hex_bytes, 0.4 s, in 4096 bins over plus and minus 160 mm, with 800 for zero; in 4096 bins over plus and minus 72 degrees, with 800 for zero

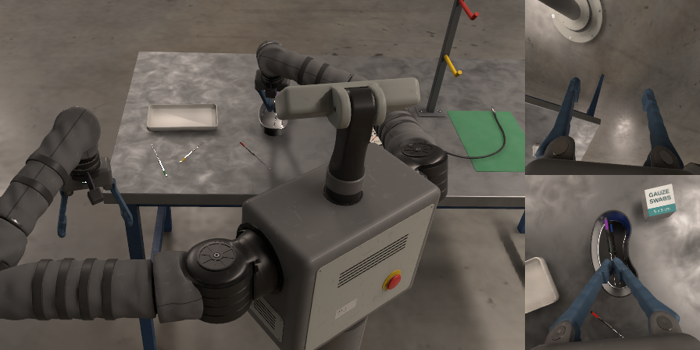R 77 1021 1554, 7 91 42, 99 -1 -15, 1. L -320 913 909, 0 100 0, -96 0 -28, 124. Camera 1090, 3 64 77, 100 -4 0

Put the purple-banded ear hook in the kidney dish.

73C80D9827FA7977FFDFE800800800800800800000
